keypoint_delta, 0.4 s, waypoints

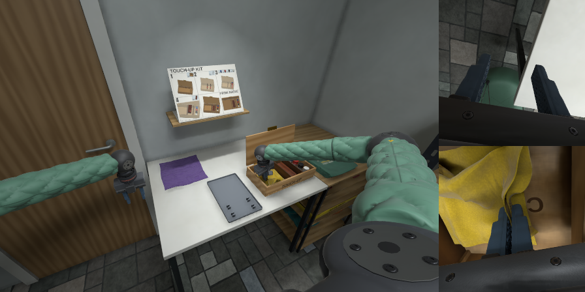R 281 746 804, 23 97 11, -87 26 -42, 3. L -368 619 535, 0 100 0, 91 0 42, 50. Base. Head -35 32. Camera 781, 0 54 84, 100 0 0

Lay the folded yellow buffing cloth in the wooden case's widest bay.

R495499499516495508483505492 L500500500 B500500500 E501500
